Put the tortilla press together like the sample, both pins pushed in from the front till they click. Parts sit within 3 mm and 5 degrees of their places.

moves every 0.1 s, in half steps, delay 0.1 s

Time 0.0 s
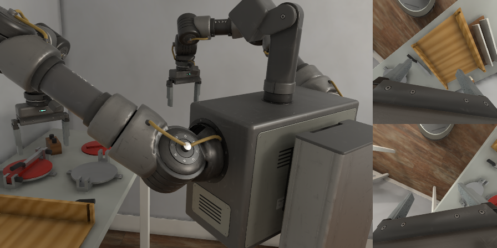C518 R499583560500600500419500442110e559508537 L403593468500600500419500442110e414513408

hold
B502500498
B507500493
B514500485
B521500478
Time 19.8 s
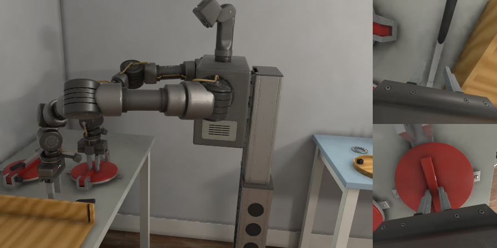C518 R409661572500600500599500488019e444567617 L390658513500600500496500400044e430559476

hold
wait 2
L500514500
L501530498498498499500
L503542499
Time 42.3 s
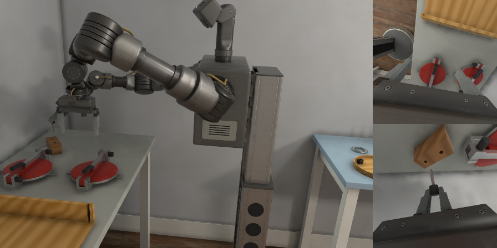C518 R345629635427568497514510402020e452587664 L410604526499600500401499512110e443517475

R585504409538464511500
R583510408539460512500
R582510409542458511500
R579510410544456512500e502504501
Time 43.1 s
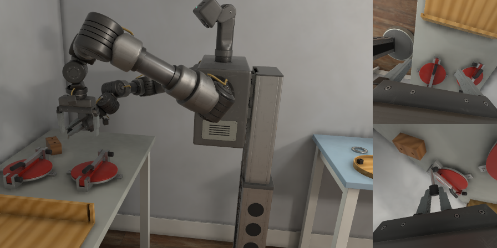C518 R377631600419558491553563443020e456592669 L410604526499600500401499512110e443517475

R574508416547454514500
R574506419546456513500
R575508417546456513500
R575506417546456513500e474484438
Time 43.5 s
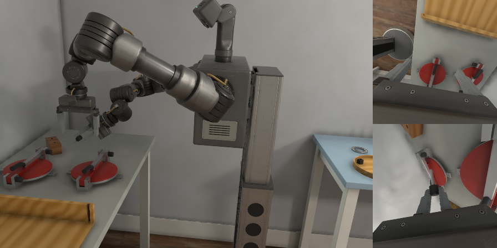C518 R392632583418554484557581484020e452590663 L410603526499600500401499512110e443517475

R576508415547454514500
R576508415547456514500
R577510413545458515500
R578508412541460513500e487498378
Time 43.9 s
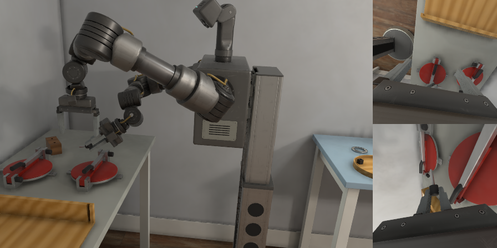C518 R405634569419553477549584523020e448588649 L410603526499600500401499512110e443517475

R579510410539460512500e478422347
R577520413539462512500e486382329
R573536420541466513500e505404328
R557566436538468511500e519468386
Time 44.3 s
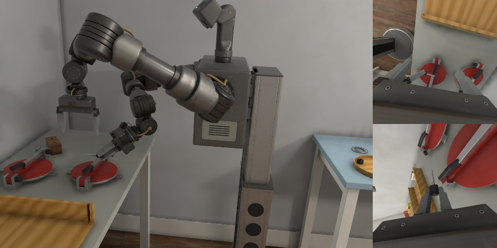C518 R422637549422553468527576560020e444578622 L410603526499600500401499512110e443517476

R537592454533472508500e515532455
R514594480523480504500e502552508
R500582496512486503500e500536523
R493560503e497518524
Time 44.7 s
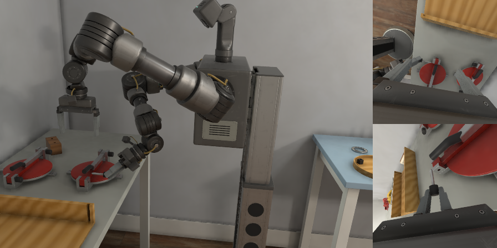C518 R429654541424556466511562577020e447579607 L410603526499600500401499512110e443517475

R495542501e497512517
R500522500e499508509
Re500504504
R499502502500500500500
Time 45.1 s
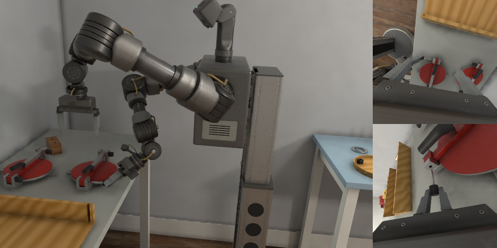C518 R428661541425556465509562578020e447582610 L410603526499600500401499512110e443517475

R499500502
hold
R497498501
R493500500e495494504
R489500503500498500500e497490510
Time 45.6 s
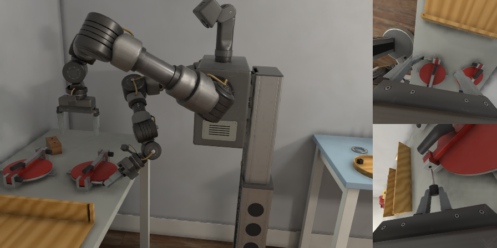C518 R428661541425556465509562578020e447582610 L410603526499600500401499512110e443517475

R486500503e496490511
R485498502e496492511
R482498503e498494511
R480498502e497492510
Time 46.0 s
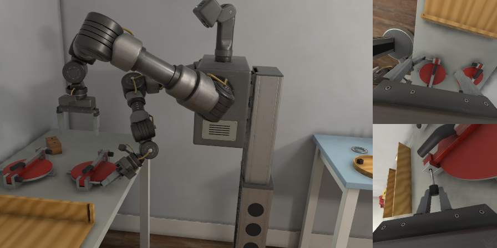C518 R425661541425556465509562578020e446580612 L410604526499600500401499512110e443517475

R477500503e497492510
R476500502e497496512
R476500504e497496512
R476498504e497496512
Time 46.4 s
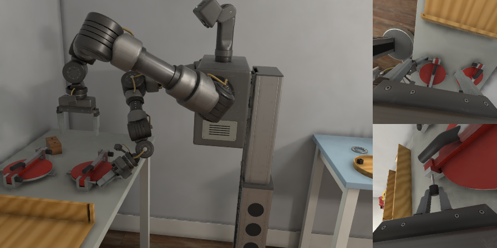C518 R421661542425556465509562578020e446579614 L410603526499600500401499512110e443517475

R472498504e497496512
R469500505e496498514
R462500505e498498511
R457500505e498502515
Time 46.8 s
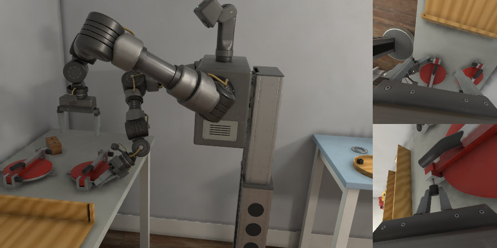C518 R418661542426556464509562578020e445579617 L411603526499600500401499512110e443517475

R456500507e498508522
R462500505e500512519
Re499504509
R475500503
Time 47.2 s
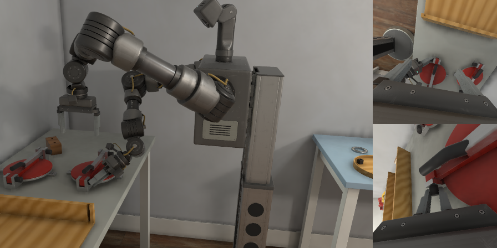C518 R413661543426557464509562578020e445581620 L411603526499600500401499512110e443517475

R485498502e501506505
R492498502e502512508
R499498502
R502498501
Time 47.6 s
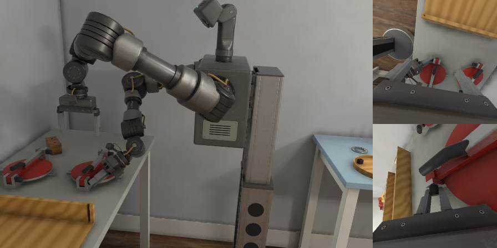C518 R413661543426557464509562578020e445582622 L411603526499600500401499512110e443517475

R502498501
hold
hold
R502498501501502503512
hold
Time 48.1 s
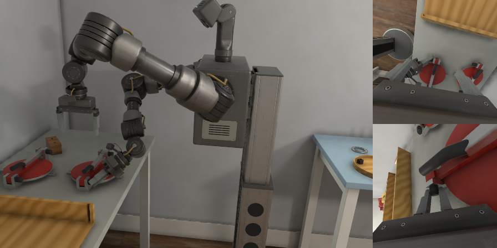C518 R413661543425556464509562578020e445583622 L410604526499600500401499512110e443517475

hold
R504500500500500500500
hold
R500500500
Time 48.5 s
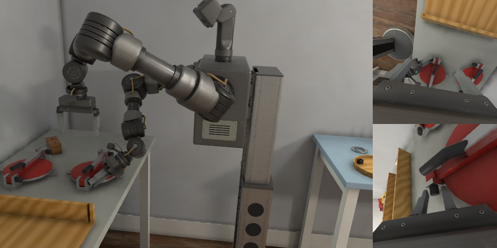C518 R414661543425556465509561578032e445583622 L410603526499600500401499512110e443517475

R505494503
R517486510
R531470514500500500540
R538452518500500500540
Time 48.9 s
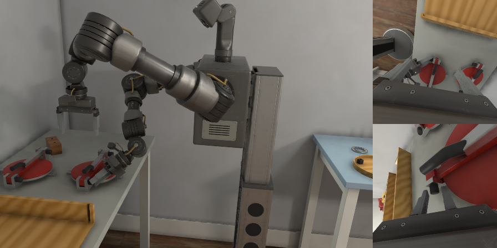C518 R414660543425556465509561578032e445583623 L410604526499600500401499512110e443517475

R534434513500500500540
R521418508500500500534
R508410502e517564515
R499418502e518554490
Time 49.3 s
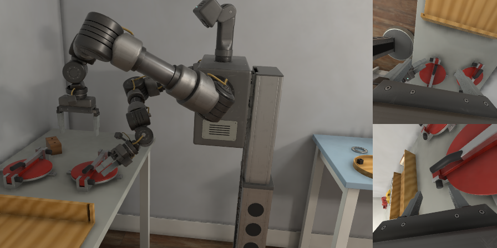C518 R421650546425556465509561578065e446590631 L410603526499600500401499512110e443517475

R498430499e501502463
R499440497499500502500e476406451
R498448499499502502500e467360450
R498460503e480378460
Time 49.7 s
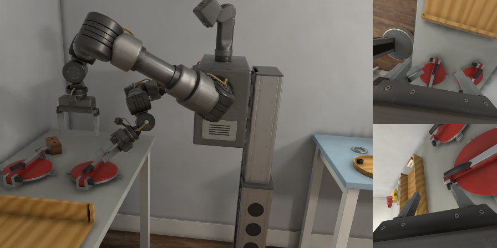C518 R422633546425556463508562578077e446589627 L410603526499600500401499512110e443517475

R499476502e496434476
Re499476490
R499498502
hold
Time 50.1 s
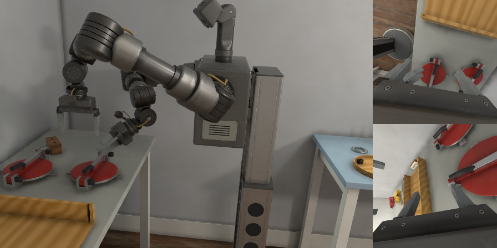C518 R422628546425555464509562578077e444573622 L410603526499600500401499512110e443517475

hold
hold
hold
hold
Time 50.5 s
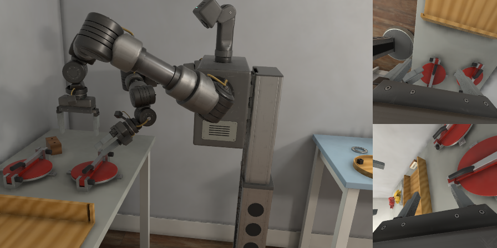C518 R421628546425555464509562578077e444573621 L410603526499600500401499512110e443517475

hold
hold
hold
hold
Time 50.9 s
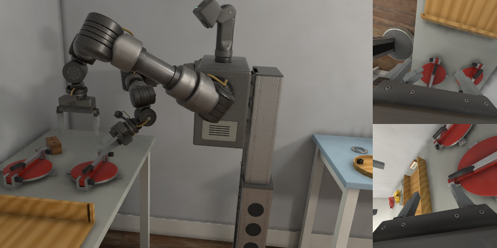C518 R421628546425555464509562578077e444573621 L410603526499600500401499512110e443517475

hold
hold
hold
hold
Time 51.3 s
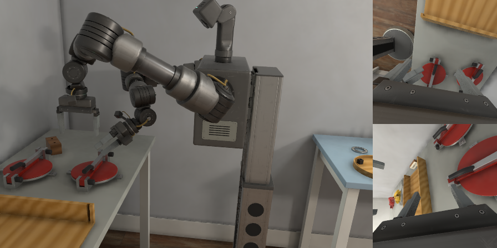C518 R421628546425555464509562578077e444573621 L410603526499600500401499512110e443517475

done
